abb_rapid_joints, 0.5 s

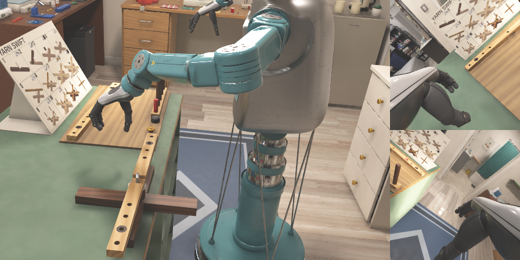R joints 46 124 -49 138 81 -34 37, 349 -419 1016, 0 0 -100, 100 0 0, 96, tips 15 -12 123, 21 106 124, 4 106 125. L joints 100 86 -108 121 52 -50 56, 459 389 911, 0 -4 -100, -100 -9 1, 58, tips 15 -10 124, 24 -84 125, 7 -83 125. Torso joints 286. Base. Camera 75 1348 1436, 14 -88 -46, -98 -19 8
T_ROB_R: MoveAbsJ [45.8,123.9,-49.2,138.3,80.6,-34.1,37.0], vmax, fine, tool0;
T_ROB_R: g_MoveTo 96.0;
T_ROB_R: Set_thumb [15.1,-12.0,123.1];
T_ROB_R: Set_index [21.2,105.7,124.2];
T_ROB_R: Set_middle [4.1,106.3,125.3];
T_ROB_L: MoveAbsJ [100.3,85.7,-108.4,121.2,52.0,-50.0,56.5], vmax, fine, tool0;
T_ROB_L: g_MoveTo 58.5;
T_ROB_L: Set_thumb [15.1,-10.0,124.5];
T_ROB_L: Set_index [23.5,-83.6,125.1];
T_ROB_L: Set_middle [6.5,-83.3,125.3];
Set_torso [286.5];
Set_base [0.0,0.0,0.0];

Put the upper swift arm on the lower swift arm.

T_ROB_R: MoveAbsJ [45.9,124.0,-49.3,138.3,80.8,-33.9,36.8], vmax, fine, tool0;
T_ROB_R: Set_thumb [15.0,-12.0,123.1];
T_ROB_R: Set_index [21.2,105.6,124.3];
T_ROB_L: MoveAbsJ [100.5,60.3,-110.8,113.2,46.6,-56.3,76.0], vmax, fine, tool0;
T_ROB_L: Set_thumb [15.4,-10.6,124.5];
T_ROB_L: Set_index [23.4,-83.7,125.5];
T_ROB_L: Set_middle [6.5,-82.9,125.3];
Set_base [0.0,-0.1,0.0];
